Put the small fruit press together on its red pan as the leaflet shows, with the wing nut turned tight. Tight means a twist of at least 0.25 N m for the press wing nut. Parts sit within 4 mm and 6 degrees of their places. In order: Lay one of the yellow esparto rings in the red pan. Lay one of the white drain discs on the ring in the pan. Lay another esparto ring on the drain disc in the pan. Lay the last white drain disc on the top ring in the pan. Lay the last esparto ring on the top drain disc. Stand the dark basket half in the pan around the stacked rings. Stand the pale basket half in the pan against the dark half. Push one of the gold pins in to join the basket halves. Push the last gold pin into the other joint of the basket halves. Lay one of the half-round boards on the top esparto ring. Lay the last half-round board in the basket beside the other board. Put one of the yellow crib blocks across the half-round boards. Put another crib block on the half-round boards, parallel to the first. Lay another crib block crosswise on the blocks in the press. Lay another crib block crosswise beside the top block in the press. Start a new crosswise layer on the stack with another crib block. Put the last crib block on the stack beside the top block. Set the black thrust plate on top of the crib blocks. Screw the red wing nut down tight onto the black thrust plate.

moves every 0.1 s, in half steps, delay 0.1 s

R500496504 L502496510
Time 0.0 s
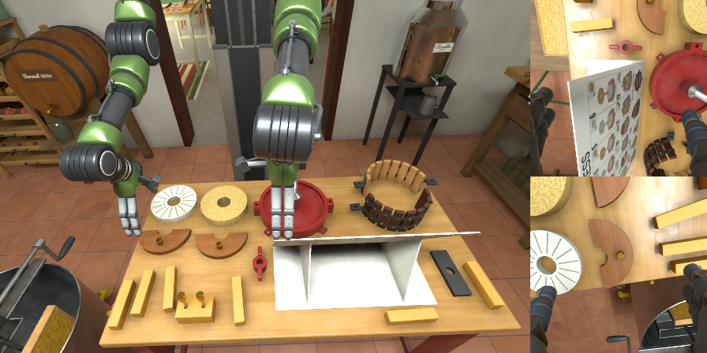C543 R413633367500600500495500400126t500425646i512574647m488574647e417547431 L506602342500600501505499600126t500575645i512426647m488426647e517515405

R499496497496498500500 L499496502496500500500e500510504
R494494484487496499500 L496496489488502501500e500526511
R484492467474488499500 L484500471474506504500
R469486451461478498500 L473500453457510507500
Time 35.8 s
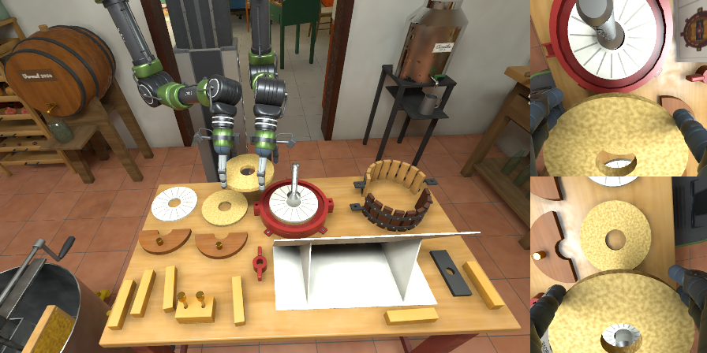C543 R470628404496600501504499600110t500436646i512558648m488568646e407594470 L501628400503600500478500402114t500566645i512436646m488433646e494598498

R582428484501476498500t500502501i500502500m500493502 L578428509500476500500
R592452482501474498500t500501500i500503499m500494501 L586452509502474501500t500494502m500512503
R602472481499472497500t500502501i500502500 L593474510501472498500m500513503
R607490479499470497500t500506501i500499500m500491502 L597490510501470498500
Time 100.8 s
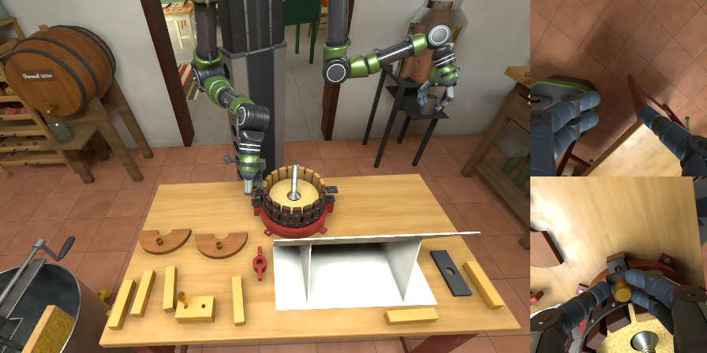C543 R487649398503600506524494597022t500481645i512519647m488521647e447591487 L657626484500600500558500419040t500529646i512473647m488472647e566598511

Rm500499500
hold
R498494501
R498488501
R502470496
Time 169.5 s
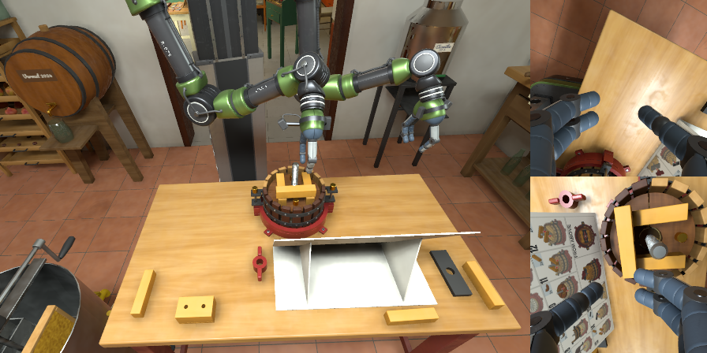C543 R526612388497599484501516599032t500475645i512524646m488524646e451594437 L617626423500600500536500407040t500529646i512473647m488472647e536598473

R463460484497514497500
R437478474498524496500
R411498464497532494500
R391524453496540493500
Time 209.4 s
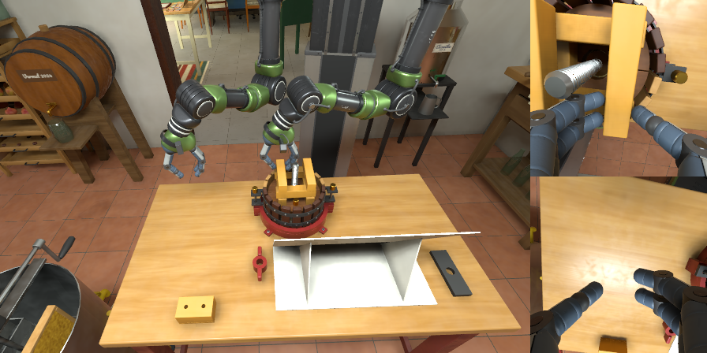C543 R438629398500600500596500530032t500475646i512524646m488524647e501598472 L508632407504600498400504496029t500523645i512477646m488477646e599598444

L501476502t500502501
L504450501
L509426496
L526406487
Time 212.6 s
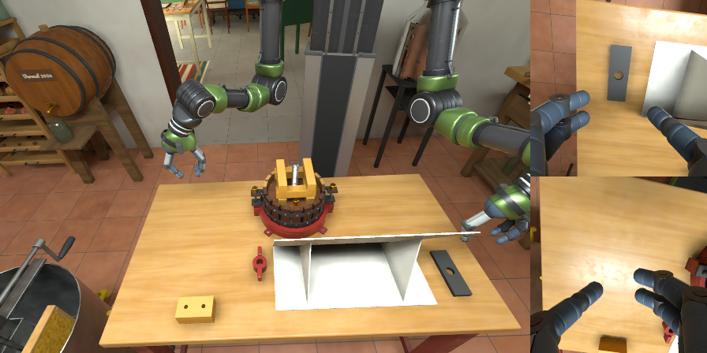C543 R439629398500600500596500530032t500475646i512524646m488524647e501598472 L625633340500600500400500497059t500539646i512462646m488463646e619594421

hold
hold
hold
hold
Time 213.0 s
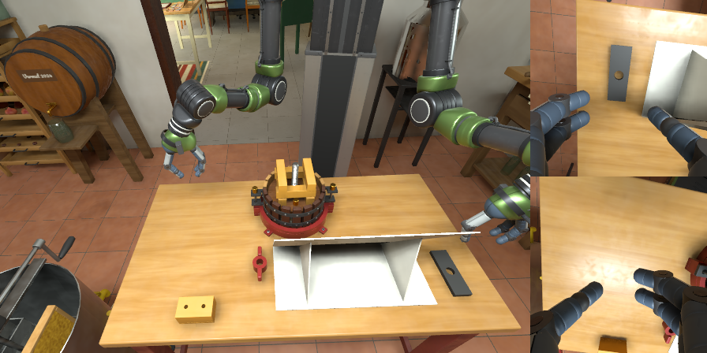C543 R439629398500600500596500530032t500475646i512524646m488524647e501598472 L625633340500600500400500497059t500539646i512462646m488463646e618594422

hold
L500510502
L500522502
L500542502
L500556502
L500568502
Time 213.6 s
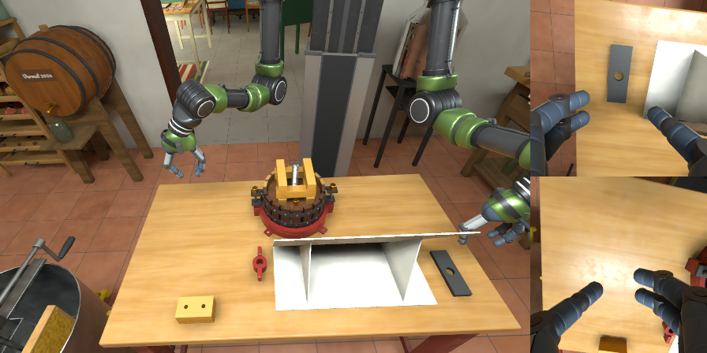C543 R439629398500600500596500530032t500475646i512524646m488524647e501598472 L625638340500600500400500496059t500539646i512462646m488463646e618594422

L500570502
L500572502
L500570502
L500572502
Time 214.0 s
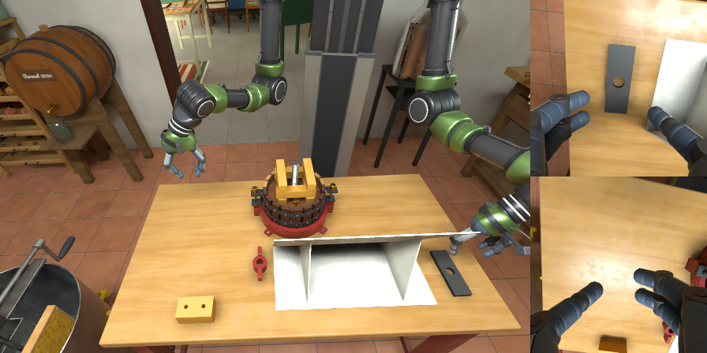C543 R439629398500600500596500530032t500475646i512524646m488524647e501598472 L624651340500600500400500497059t500539646i512462646m488463646e618594423

L500570502
L500570502
L500570502
L500566502
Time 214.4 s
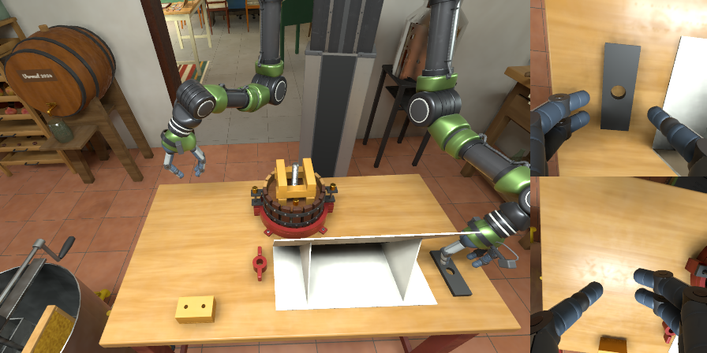C543 R439629398500600500596500530032t500475646i512524646m488524647e501598472 L624664340500600500400500497059t500539646i512462646m488463646e618594421

L500558502t500496500i500504500m500504500
L501542502t500495500i500505500m500505500
L501526502t500495500i500505500
Lt500495500i500505500m500505500
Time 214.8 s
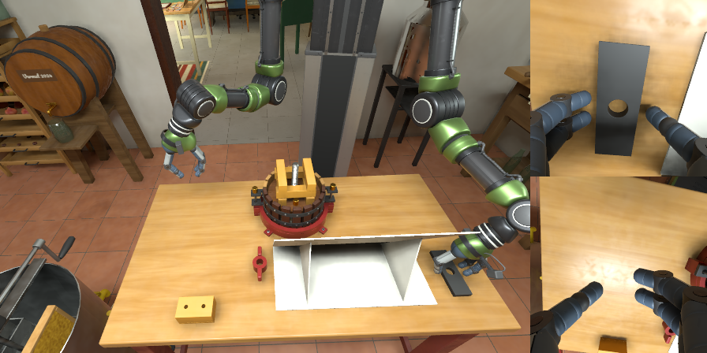C543 R439629398500600500596500530032t500475646i512524646m488524647e501598472 L624674340500600500400500497052t500535646i512466647m488466646e619593419

L500502502t500495500i500505500m500504500
Lt500495500i500505500m500504500
Lt500495500i500505500m500504500
Lt500495500i500501500m500499500
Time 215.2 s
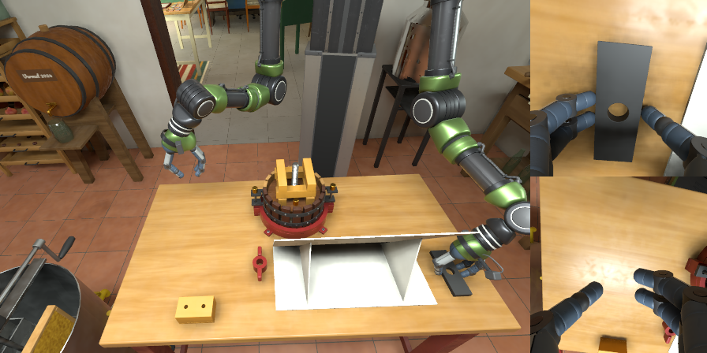C543 R438629398500600500596500530032t500475646i512524646m488524647e501598472 L624675339500600500400500497044t500531646i512470647m488470646e619593419

Lt500495500i500499500m500499500
Lt500494498i500505499m500505499
Lt500483495i500514497m500515497
Lt500474490i500523494m500523494
Lt500472489i500524493m500523493
Lm500523493
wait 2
L500496502
L500488502
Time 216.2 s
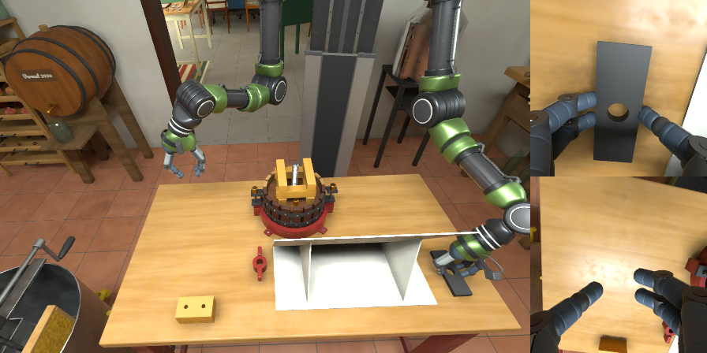C543 R438629398500600500596500530032t500475646i512524646m488524647e501598472 L624675339501600500400501497040t500528645i512471646m488471646e619593419

L500464502
L500436502
L500400502
L499372504
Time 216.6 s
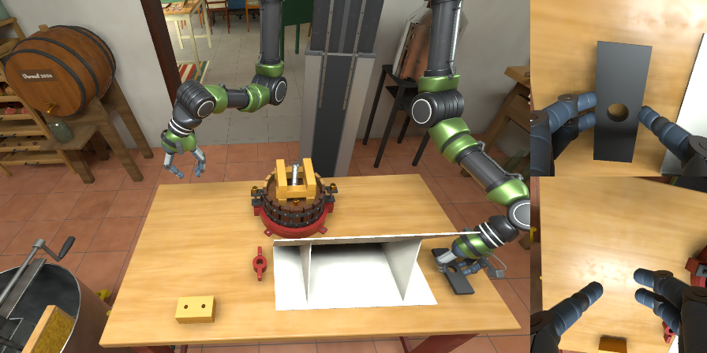C543 R439629398500600500596500530032t500475646i512524646m488524647e501598472 L624669339500600500400500497040t500528645i512471646m488471646e618594422

L500350502
L497344503498502500500
L492342506488508499500
L487342511476514496500
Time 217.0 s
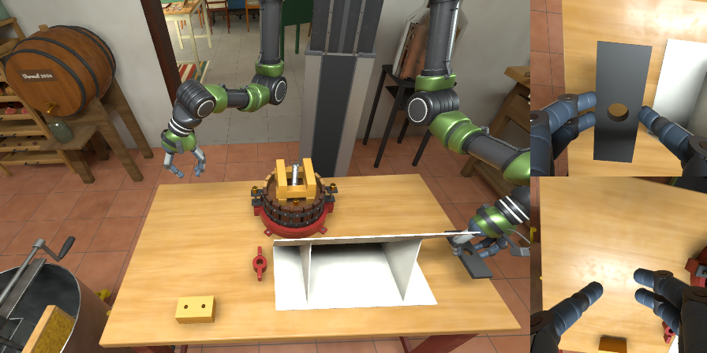C543 R439629398500600500596500530032t500475646i512524646m488524647e501598472 L624643340500600498400500497040t500528645i512471646m488471646e618595424

L479344518461520493500
L474348523445526491500
L469364528435530489500
L466386529429534486500
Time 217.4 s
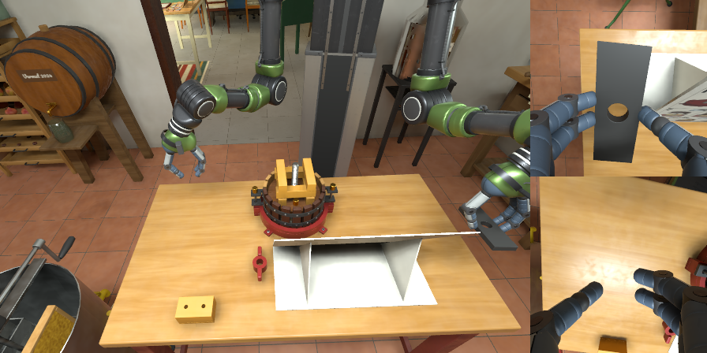C543 R439629398500600500596500530032t500475646i512524646m488524647e501598472 L621616342503596472401505509040t500528645i512471646m488471646e615597434

R500500502 L463424528428536481500
L461456528431538478500
L454484530446542469500
L445498532462546460500
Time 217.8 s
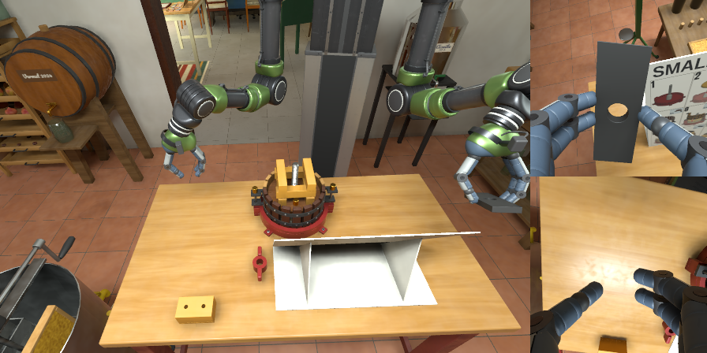C543 R439629398500600500596500530032t500475646i512524646m488524647e501598472 L614603345502575434406525525040t500528645i512471646m488471646e609598453

L437506532478554452500
L433508532488558448500
L431508531490562446500
L433508534489566450500
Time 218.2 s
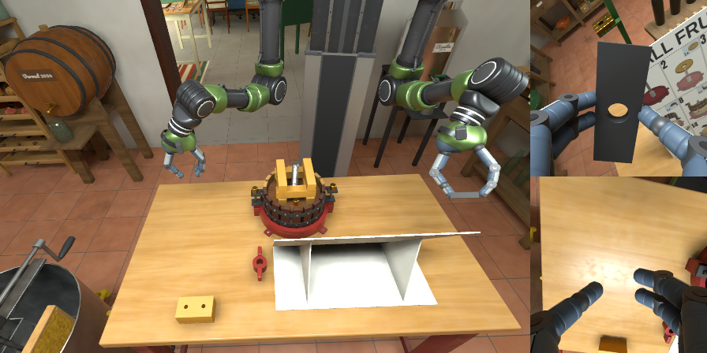C543 R438629398500600500596500530032t500475646i512524646m488524647e501598472 L603604350499564424431555547040t500528645i512471646m488471646e609598462

L433508532486570456500
L435508532483572459500
L435508530478574462500
L436506526475574465500
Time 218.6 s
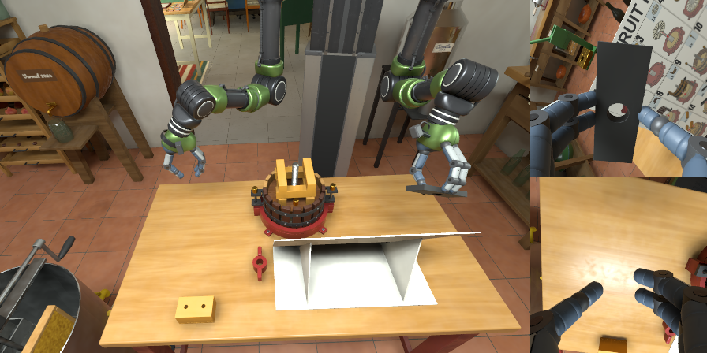C543 R438629398500600500596500530032t500475646i512524646m488524647e501598472 L590606355483560422474574562040t500528645i512471646m488471646e612597467

L437508524475576467500
L437508522472576469500
L439508525472574469500
L439506525470574468500
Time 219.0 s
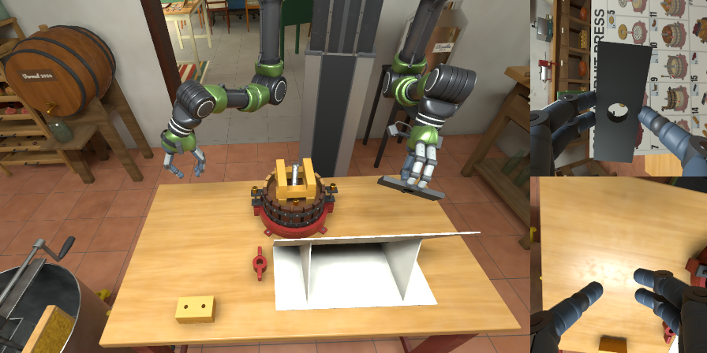C543 R438629398500600500596500530032t500475646i512524646m488524647e501598472 L578608359458553427518584551040t500528645i512471646m488471646e615596470

L437504522471574466500
L435506522473574467500
L435506522473574465500
L435506522475574465500
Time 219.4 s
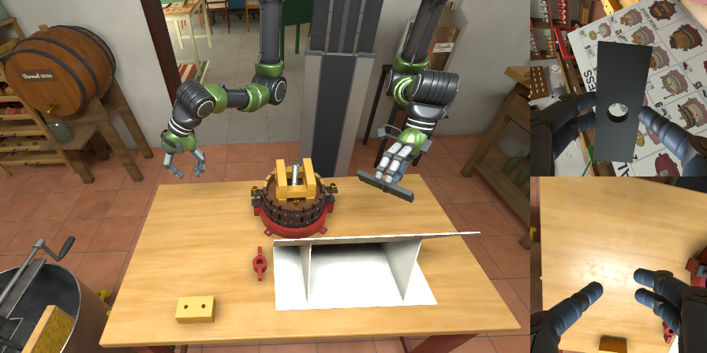C543 R438629398500600500596500530032t500475646i512524646m488524647e501598472 L566610363438553442552583520040t500528645i512471646m488471646e617596469

L435504524476574464500
L434504526478574462500
L434502528479572460500
L434502530479572460500
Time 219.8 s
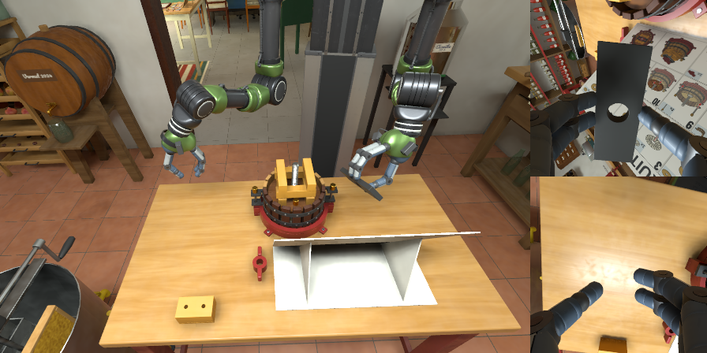C543 R438629398500600500596500530032t500475646i512524646m488524647e501598472 L554611368429562465570569479040t500528645i512471646m488471646e617598461

L433502532479572458500
L434504536481570459500
L435502540481570457500
L436504547482568455500
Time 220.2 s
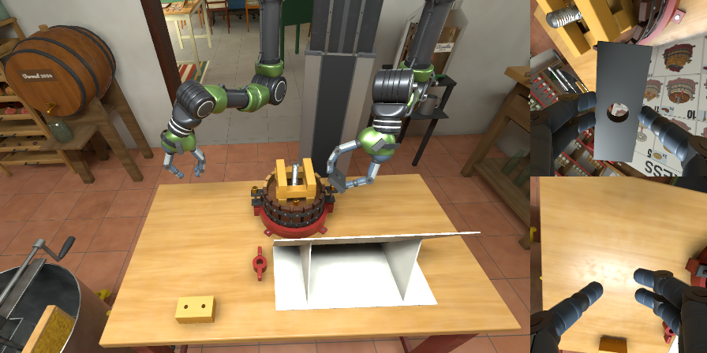C543 R438629398500600500596500530032t500475646i512524646m488524647e501598472 L542613374437577487567545441040t500528645i512471646m488471646e613598452

L434502552482568453500
L435504559483568451500
L438504564485566449500
L441506568486564447500
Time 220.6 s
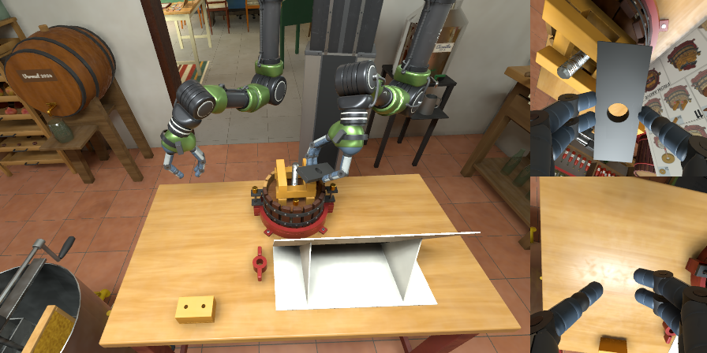C543 R438629398500600500596500530032t500475646i512524646m488524647e501598472 L530615383460592500545519413040t500528645i512471646m488471646e604598445

L444508571487560450500
L449508570488556454500
L462506559492542465500
L474504541495530476500
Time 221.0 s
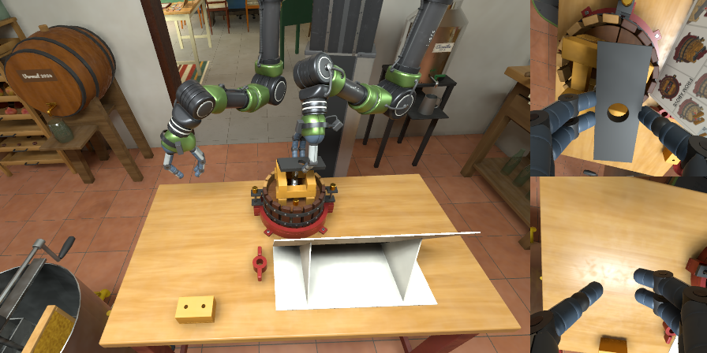C543 R438629398500600500596500530032t500475646i512524646m488524647e501598472 L521617395491600501513502401040t500528645i512471646m488471646e595597443

L489502522499516487500
hold
hold
hold
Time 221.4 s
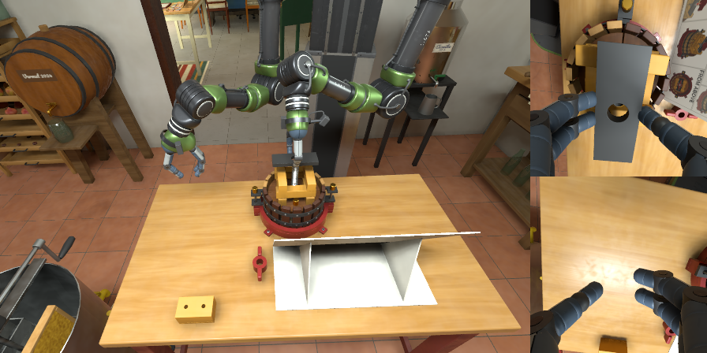C543 R438629398500600500596500530032t500475646i512524646m488524647e501598472 L518618399500600500503500400040t500528645i512471646m488471646e593597443

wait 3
L503496503
hold
hold
L506496501500500498500
L508496502
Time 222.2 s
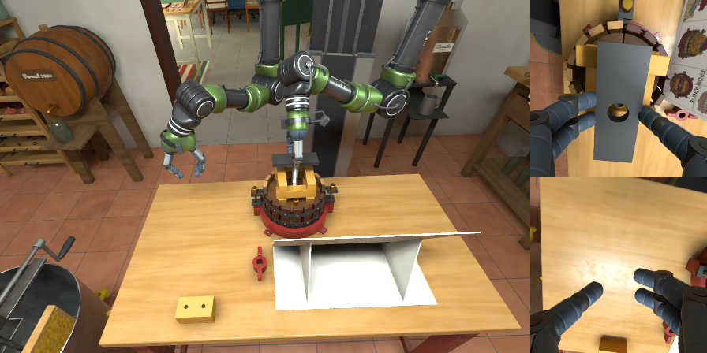C543 R438629398500600500596500530032t500475646i512524646m488524647e501598472 L519618399500600500504500400040t500528645i512471646m488471646e593597443

L508500500
L506504501500498500500
L506510501
L504514501t500474490i500524492m500524492
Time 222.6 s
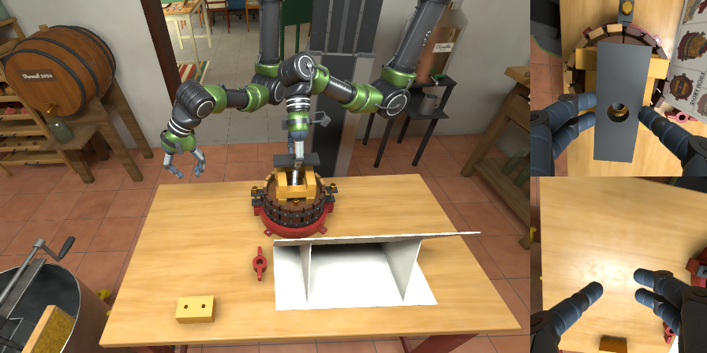C543 R438629398500600500596500530032t500475646i512524646m488524647e501598472 L520619399500600501504501400040t500528645i512471646m488471646e593597443

L504518501
L501522502
L503526503
L503526503
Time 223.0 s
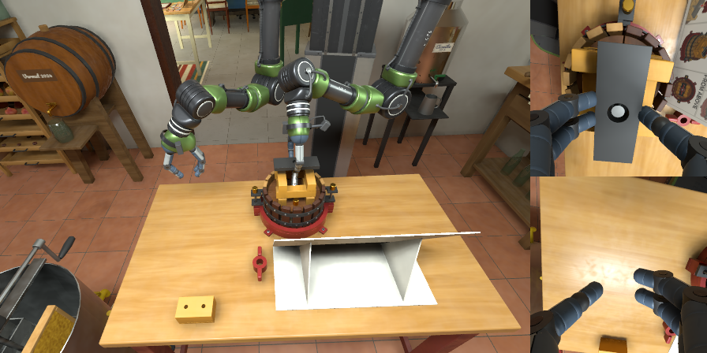C543 R438629398500600500596500530032t500475646i512524646m488524647e501598472 L520623399501600501504501400040t500528645i512471646m488471646e595597444

L504520501
L504514501
L504508501
hold
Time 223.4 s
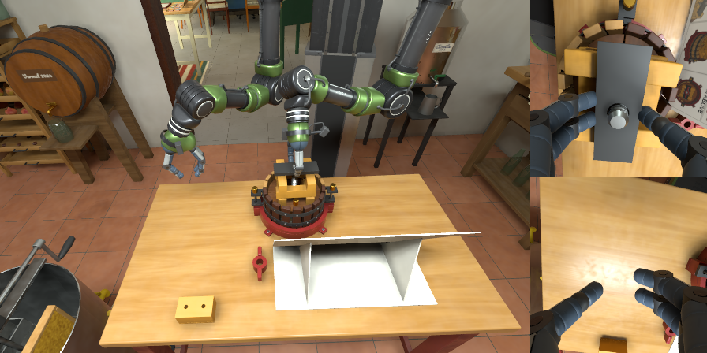C543 R438629398500600500596500530032t500475646i512524646m488524647e501598472 L520627399500600501504501400040t500528645i512471646m488471646e596597444

hold
hold
R507498497500508500500t500491500i500509500m500508500 L503498503t500486496i500512497m500512497
R512498494500520500500t500483500i500517500m500517500 Lt500499500i500501500m500501500
R520498486502540499500t500478500i500523500m500523500 L503490503t500501500i500499500m500499500
